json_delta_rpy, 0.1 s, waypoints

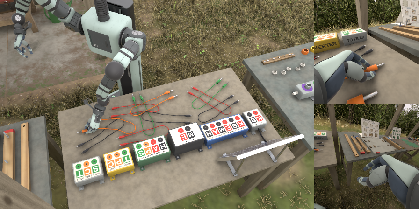R 351 -370 253, 6 54 -84, 99 -11 0, 14, tips 12 21 105, 13 58 105, 5 36 63, -9 34 56. L 540 107 14, 45 -54 -71, -77 -64 0, 9, tips 13 -24 104, 13 -55 105, 6 -37 63, -9 -34 56. Base. Camera 993 780 1238, -53 -25 -81, -43 90 0

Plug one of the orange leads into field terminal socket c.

{"right": {"position": {"x": 0.2, "y": -0.2, "z": -0.2}, "rotation": {"roll": -0.5, "pitch": 0.2, "yaw": 0.2}, "thumb": {"thumb_x": -0.2, "thumb_y": 0.0, "thumb_z": 0.0}, "index": {"index_x": -0.1, "index_y": 0.3, "index_z": 0.0}, "middle": {"middle_x": -0.1, "middle_y": 0.0, "middle_z": 0.5}, "ring": {"ring_x": 0.0, "ring_y": 0.7, "ring_z": -0.4}}, "left": {"position": {"x": 0.2, "y": -0.3, "z": -0.1}, "rotation": {"roll": -0.1, "pitch": -0.1, "yaw": 0.0}, "grip": 0.06, "thumb": {"thumb_x": -0.1, "thumb_y": -2.2, "thumb_z": 0.0}, "index": {"index_x": 1.0, "index_y": 4.0, "index_z": 0.0}, "middle": {"middle_x": 0.0, "middle_y": 0.0, "middle_z": 0.1}, "ring": {"ring_x": 0.0, "ring_y": 0.0, "ring_z": -0.3}}, "base": {"forward": -0.5, "left": 0.3, "turn_left": 0.0}}
